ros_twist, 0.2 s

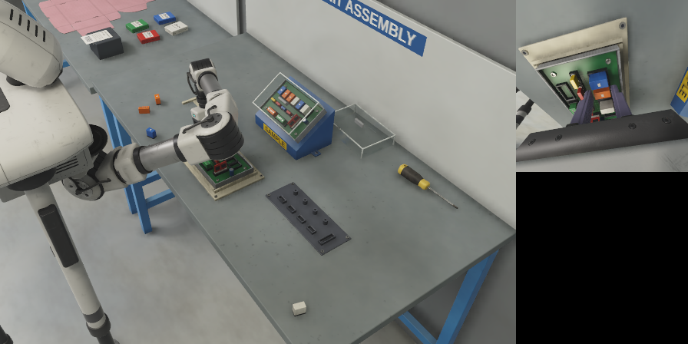R 642 70 56, 0 -26 -97, 100 -1 0, 33. Base. Camera 83 -1014 1044, 40 62 -68, 83 -55 -1

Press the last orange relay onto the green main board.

twist: {linear: {x: -0.006, y: 0.091, z: 0.138}, angular: {x: 0.11, y: -0.01, z: 0.39}}
gripper: {position: 0.033}
cmd_vel: {linear: {x: 0.000, y: 0.000}, angular: {z: 0.00}}
